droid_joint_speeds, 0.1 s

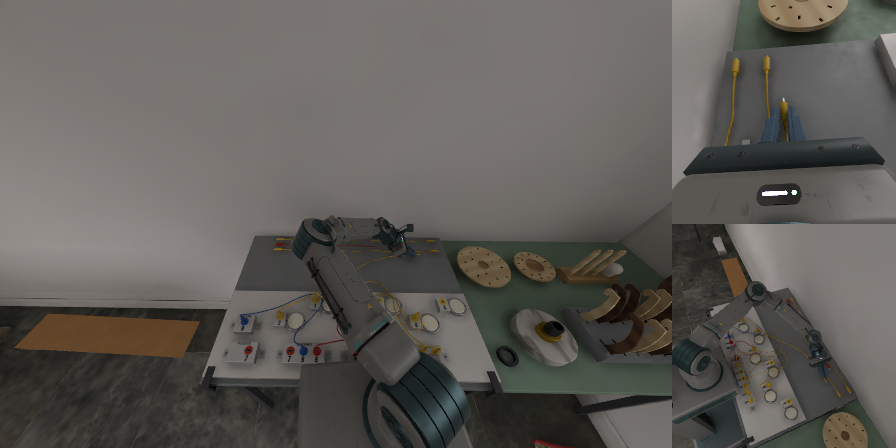R joints -32 83 -60 93 27 32 78, 587 -227 27, -5 -73 -68, -100 7 0, 11. Torso joints 568. Base. Camera 6 144 784, 72 -5 -69, -7 -100 0

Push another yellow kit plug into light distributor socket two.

[0.01, -0.57, 0.07, 0.29, -0.18, 0.00, -0.54, 1.00, 0.001, 0.000, 0.000, 0.00]
